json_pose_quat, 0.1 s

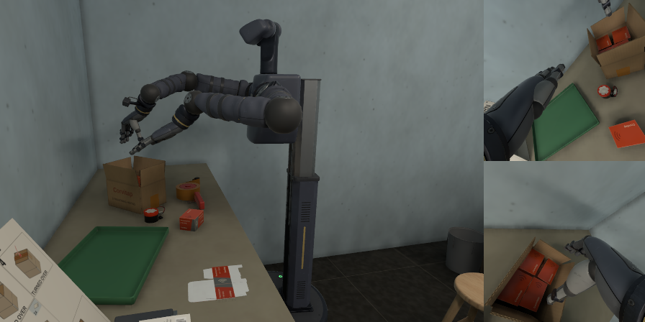R 611 23 1071, 0 0 -100, 82 -57 0, 96, tips 15 -11 123, 21 102 126, 4 104 125, -12 104 122, -28 103 103. L 440 302 1062, 5 -1 -100, -98 21 -5, 29, tips 56 -104 74, 27 -144 97, 5 -153 102, -17 -145 97, -40 -124 84. Base. Camera 281 1345 1320, -9 -97 -25, -100 9 1
{"right": {"position": [0.611, 0.023, 1.071], "rotation": [0.001, 0.886, 0.463, -0.001], "gripper": 0.096, "thumb": [0.015, -0.011, 0.123], "index": [0.021, 0.102, 0.126], "middle": [0.004, 0.104, 0.125], "ring": [-0.012, 0.104, 0.122], "little": [-0.028, 0.103, 0.103]}, "left": {"position": [0.440, 0.302, 1.062], "rotation": [0.016, -0.629, 0.777, -0.021], "gripper": 0.029, "thumb": [0.056, -0.104, 0.074], "index": [0.027, -0.144, 0.097], "middle": [0.005, -0.153, 0.102], "ring": [-0.017, -0.145, 0.097], "little": [-0.040, -0.124, 0.084]}, "base": [0.000, 0.000, 0.000]}

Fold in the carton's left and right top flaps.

{"right": {"position": [0.613, 0.022, 1.069], "rotation": [-0.005, 0.886, 0.463, -0.004], "thumb": [0.015, -0.012, 0.123], "index": [0.021, 0.105, 0.125], "middle": [0.004, 0.105, 0.125], "ring": [-0.012, 0.106, 0.122], "little": [-0.028, 0.104, 0.103]}, "left": {"position": [0.438, 0.293, 1.058], "rotation": [0.016, -0.602, 0.798, -0.026], "gripper": 0.030, "thumb": [0.055, -0.104, 0.074], "middle": [0.005, -0.154, 0.101]}}
